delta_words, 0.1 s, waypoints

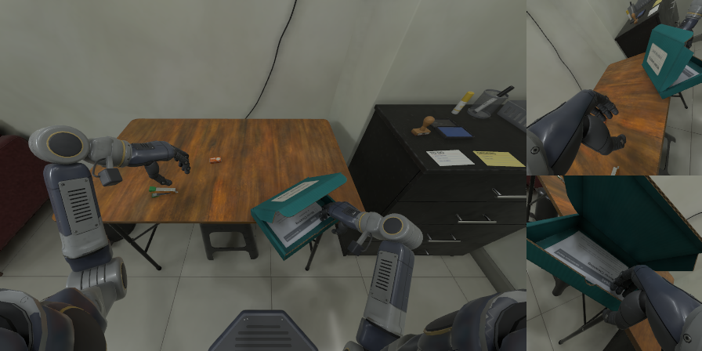R 229 607 317, -10 98 15, -54 -18 82, 39, tips 15 20 125, 21 74 125, 4 74 125, -12 74 121, -27 77 109. L -243 400 359, 13 98 12, -70 18 -69, 40, tips 15 -19 124, 21 -74 126, 4 -74 125, -12 -75 122, -28 -77 109. Base. Head 0 48. Camera 638, 0 74 67, 100 0 0

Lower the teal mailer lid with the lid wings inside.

R right 0 tipaway 0 close 10t500505500i500496500m500496500r500496500l499496500 L ccw 1 close 1t500500500i500500500m500500500r500500500l500500500 B500500500 E499500
